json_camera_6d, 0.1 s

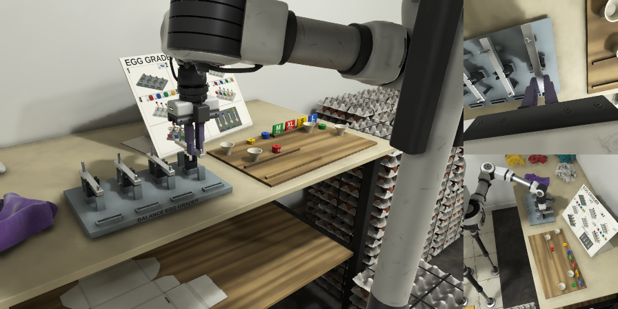R -88 -14 883, -1 92 38, 81 -22 54, 13. Base. Camera 423, 1 -92 -39
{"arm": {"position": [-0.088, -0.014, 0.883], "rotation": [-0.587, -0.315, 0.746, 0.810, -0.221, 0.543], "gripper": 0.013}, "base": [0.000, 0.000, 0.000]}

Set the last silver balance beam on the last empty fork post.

{"arm": {"position": [-0.088, -0.010, 0.885], "rotation": [-0.579, -0.317, 0.751, 0.815, -0.219, 0.537], "gripper": 0.008}, "base": [0.000, 0.000, 0.000]}
